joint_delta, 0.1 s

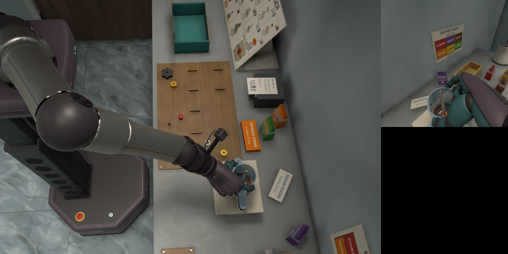R joints 55 72 33 94 5 -31 12, 627 -256 223, 57 30 -76, 47 -88 1, 45, tips 15 6 124, 15 86 125, 6 45 63, -11 42 56, -22 42 51. Torso joints 944. Base. Camera 437 -541 1163, 4 43 -90, 100 -6 1

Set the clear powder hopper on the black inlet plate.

R500512499495492495501485t501519499i501481499m500500500r500500500l500500500 B500500500
